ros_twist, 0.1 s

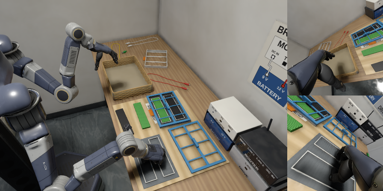R 450 -456 7, 0 0 -100, 96 -27 0, 19, tips 17 23 107, 17 70 108, 6 43 74, -10 40 66, -22 39 60. L 487 23 246, 0 0 -100, -100 0 0, 96, tips 15 12 123, 21 -106 124, 4 -106 125, -13 -107 122, -28 -104 102. Base. Camera 175 -790 804, 41 61 -68, 83 -56 0

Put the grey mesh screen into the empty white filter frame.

right_twist: {linear: {x: 0.000, y: 0.000, z: 0.000}, angular: {x: 0.00, y: 0.00, z: 0.00}}
right_gripper: {position: 0.015}
right_thumb: {thumb_x: -0.004, thumb_y: -0.085, thumb_z: 0.002}
right_index: {index_x: -0.004, index_y: 0.085, index_z: 0.000}
right_middle: {middle_x: 0.000, middle_y: 0.000, middle_z: 0.000}
right_ring: {ring_x: 0.000, ring_y: 0.000, ring_z: 0.000}
right_little: {little_x: 0.000, little_y: 0.000, little_z: 0.000}
left_twist: {linear: {x: 0.000, y: 0.000, z: 0.000}, angular: {x: 0.00, y: 0.00, z: 0.00}}
left_gripper: {position: 0.096}
left_thumb: {thumb_x: 0.000, thumb_y: 0.000, thumb_z: 0.000}
left_index: {index_x: 0.000, index_y: 0.000, index_z: 0.000}
left_middle: {middle_x: 0.000, middle_y: 0.000, middle_z: 0.000}
left_ring: {ring_x: 0.000, ring_y: 0.000, ring_z: 0.000}
left_little: {little_x: 0.000, little_y: 0.000, little_z: 0.000}
cmd_vel: {linear: {x: 0.000, y: 0.000}, angular: {z: 0.00}}
